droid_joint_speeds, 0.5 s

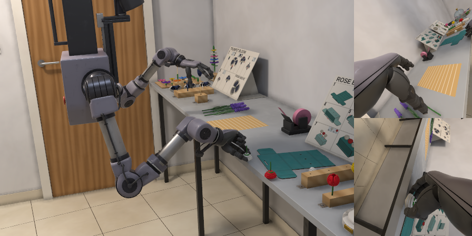R joints 5 13 126 23 -69 -71, 545 -302 819, 71 -37 -60, 46 89 -1, 35, tips 15 18 125, 23 70 126, 5 65 125, -11 40 66, -27 38 60. L joints 30 45 117 74 -75 -8, 560 311 991, 32 -27 -91, -69 58 -42, 96, tips 15 12 123, 26 -105 124, 5 -106 125, -16 -106 122, -40 -102 103. Torso joints 291. Base. Camera -18 -1692 1419, 21 94 -28, 97 -23 -6

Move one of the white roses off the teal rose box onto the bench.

[0.00, 0.00, 0.00, 0.00, 0.00, 0.00, 0.83, 0.000, 0.014, -0.002, 0.000, -0.009, -0.002, 0.000, -0.001, -0.002, 0.000, 0.000, -0.008, 0.000, 0.000, -0.006, 0.00, 0.00, 0.00, 0.00, 0.00, 0.00, 0.00, 0.000, 0.000, 0.000, 0.000, 0.000, 0.000, 0.000, 0.000, 0.000, 0.000, 0.000, 0.000, 0.000, 0.000, 0.000, 0.000, 0.000, 0.000, 0.000]
